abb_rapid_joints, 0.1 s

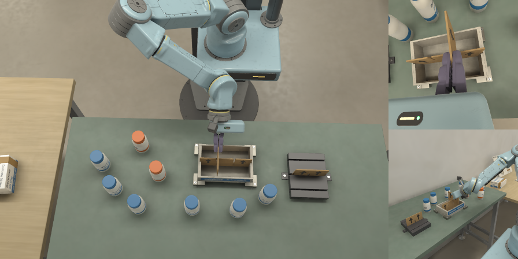R joints 61 57 80 140 61 -69 125, 542 -28 116, 81 0 -59, 0 -100 0, 2. Torso joints 509. Camera 941 -65 1194, -39 -3 -92, -4 100 -2
MoveAbsJ [61.3,57.5,80.1,139.7,61.2,-68.8,125.2], vmax, fine, tool0;
g_MoveTo 2.0;
Set_torso [509.4];

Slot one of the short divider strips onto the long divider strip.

MoveAbsJ [60.7,59.3,79.1,139.9,60.2,-70.5,125.9], vmax, fine, tool0;
g_MoveTo 0.0;
